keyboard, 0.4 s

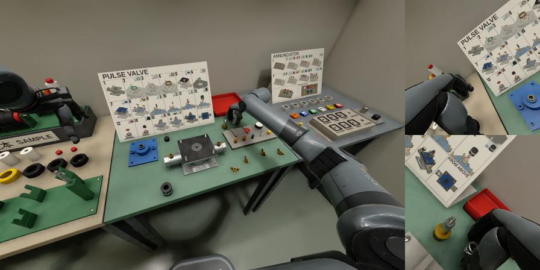R 176 514 628, 0 100 0, -48 0 88, 36, tips 17 21 123, 26 73 125, 6 73 124, -13 40 67. L -390 302 339, 1 100 1, 39 0 -92, 96, tips 17 13 122, 29 -106 123, 6 -107 125, -18 -107 121. Base. Head -8 45. Camera 535, 0 71 71, 100 0 0

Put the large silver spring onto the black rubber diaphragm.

R> x23 thumb 0 9 0 index -1 -9 0 middle 0 -8 0
